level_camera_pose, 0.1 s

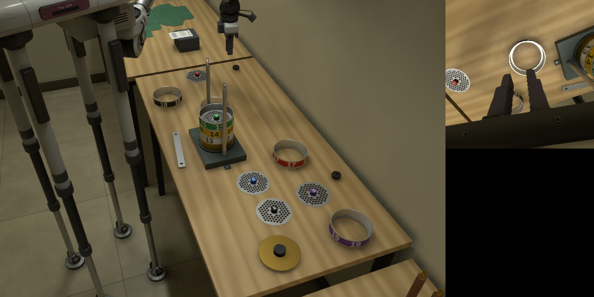R 27 752 1480, 0 100 0, 16 0 -99, 20. Base. Camera 1034, 0 65 76, 100 0 0
R507688620500600500516500401020 B500500500

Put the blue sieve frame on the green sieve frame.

R505691614500600500514500401020
